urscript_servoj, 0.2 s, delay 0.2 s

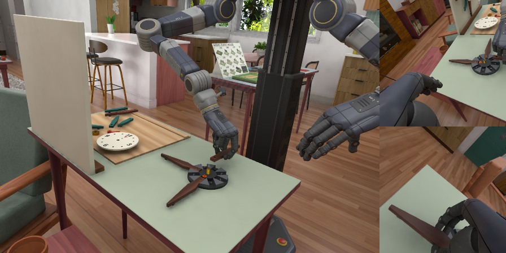R joints 20 67 -116 89 79 -30 -22, 354 68 830, 0 0 -100, -3 100 0, 21, tips 15 28 124, 24 64 125, 6 64 125, -10 43 56, -22 42 51. L joints 85 59 -72 85 93 -86 -41, 420 371 984, -16 -20 -97, -77 64 0, 96, tips 15 12 123, 21 -106 124, 4 -106 125, -13 -107 122, -28 -104 102. Torso joints 644. Base. Camera 1006 496 1217, -70 -62 -37, -68 73 6
servoj([0.3443, 1.1693, -2.0251, 1.5467, 1.3799, -0.5238, -0.3816]) # right
rq_move(198) # right
set_thumb([0.015, 0.028, 0.124]) # right
set_index([0.024, 0.064, 0.125]) # right
set_middle([0.006, 0.064, 0.125]) # right
set_ring([-0.010, 0.043, 0.056]) # right
set_little([-0.022, 0.042, 0.051]) # right
servoj([1.4807, 1.0292, -1.2480, 1.4784, 1.6189, -1.5075, -0.7147]) # left
rq_move(0) # left
set_thumb([0.015, 0.012, 0.123]) # left
set_index([0.021, -0.106, 0.124]) # left
set_middle([0.004, -0.106, 0.125]) # left
set_ring([-0.013, -0.107, 0.122]) # left
set_little([-0.028, -0.104, 0.102]) # left
set_torso([0.644])
set_base([0.000, 0.000, 0.0000])

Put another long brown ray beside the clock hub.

servoj([0.3234, 1.1215, -2.0074, 1.4584, 1.5366, -0.5469, -0.6361]) # right
rq_move(238) # right
set_thumb([0.016, 0.041, 0.121]) # right
set_index([0.023, 0.058, 0.124]) # right
set_middle([0.006, 0.057, 0.123]) # right
set_ring([-0.010, 0.044, 0.056]) # right
set_little([-0.021, 0.041, 0.052]) # right
set_base([0.000, 0.000, 0.0001])
